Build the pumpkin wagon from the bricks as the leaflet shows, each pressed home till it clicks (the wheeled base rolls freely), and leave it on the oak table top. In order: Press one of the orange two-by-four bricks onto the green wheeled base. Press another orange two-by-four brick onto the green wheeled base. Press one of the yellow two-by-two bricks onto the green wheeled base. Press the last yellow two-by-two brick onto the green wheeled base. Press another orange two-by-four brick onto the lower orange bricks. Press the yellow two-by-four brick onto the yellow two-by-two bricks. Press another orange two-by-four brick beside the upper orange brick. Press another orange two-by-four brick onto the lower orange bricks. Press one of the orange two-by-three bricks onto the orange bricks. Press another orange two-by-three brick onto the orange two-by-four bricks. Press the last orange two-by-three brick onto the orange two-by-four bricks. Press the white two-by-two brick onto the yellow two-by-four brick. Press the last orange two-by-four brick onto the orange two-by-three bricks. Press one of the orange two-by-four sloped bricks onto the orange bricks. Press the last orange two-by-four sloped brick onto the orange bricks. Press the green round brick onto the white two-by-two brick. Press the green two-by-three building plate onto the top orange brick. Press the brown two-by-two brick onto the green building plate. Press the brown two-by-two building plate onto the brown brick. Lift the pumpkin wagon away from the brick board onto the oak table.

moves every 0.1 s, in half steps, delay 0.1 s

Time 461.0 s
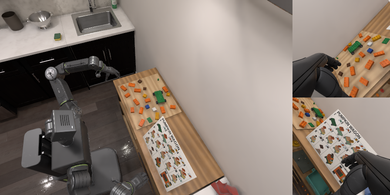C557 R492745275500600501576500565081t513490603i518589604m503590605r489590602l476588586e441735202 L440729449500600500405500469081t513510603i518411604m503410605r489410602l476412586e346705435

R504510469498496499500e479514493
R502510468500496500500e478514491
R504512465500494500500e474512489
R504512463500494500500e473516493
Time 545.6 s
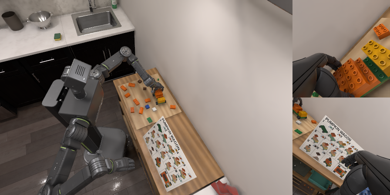C557 R474726294500600500594500533081t513490603i518589604m503590605r489590602l476588586e393716257 L533789463499600505406501466057t512495604i520426605m505425605r491464547l482465543e461714500

Lt503460491
hold
hold
hold
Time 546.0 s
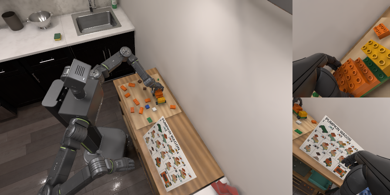C557 R473726294500600500594500533081t513490603i518589604m503590605r489590602l476588586e393716257 L533790463500600506406502466057t512495604i520426605m505425605r491464547l482465543e461714500

L498508502t502471496i499513500m500514498
L498500500500500500500t501492500i500504500m500504500
L498498500t500501500i500499500m500499500
Lt500501500i500499500m500499500
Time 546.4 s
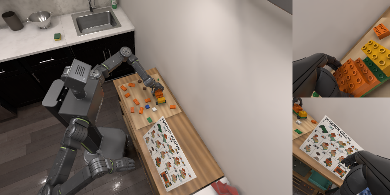C557 R474726294500600500594500533081t513490603i518589604m503590605r489590602l476588586e393716257 L534789463500600506406502466060t512497604i520425605m505424605r491464547l482465543e461714500

Lt500501500i500498500m500498500
L496496502t500501500i500498500m500498500
L496482500t500506500i500494500m500494500r500500501l500500501
L496468500500502500500t501505500i500495500m500495500l500502502
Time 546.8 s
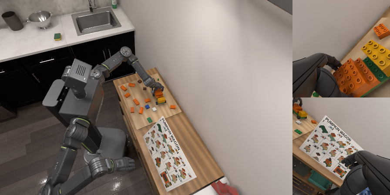C557 R474726294500600500594500533081t513490603i518589604m503590605r489590602l476588586e393716257 L533789463500600506406502466066t512500604i520422605m505421605r491464548l482465543e460714500

L480454504500508500500t501507500i500494500m500493500r500502505l500501502
L460450509500516500500t501503500m500497500r500501504l501502504
L430462517498528500500i500499500m500499500l501501503
L408480522498538500500t500499500m500501500r500500502l500500502
